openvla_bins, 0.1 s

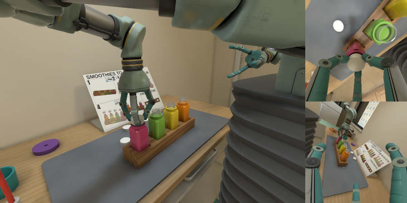R 401 -185 681, -95 22 -24, -30 -30 91, 142, tips 0 -82 147, 71 41 147, -71 41 147. L -48 51 457, 5 95 31, 88 -19 44, 35, tips 0 24 146, 18 -16 146, -26 -9 146. Base. Camera 346, -5 -95 -31

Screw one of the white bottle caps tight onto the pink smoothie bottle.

128 128 128 128 128 128 255 128 128 128 128 128 128 128 128 128 128 128 128 128 139 131 36 128 128 128 129 129 128 129 127 128 128 128 128
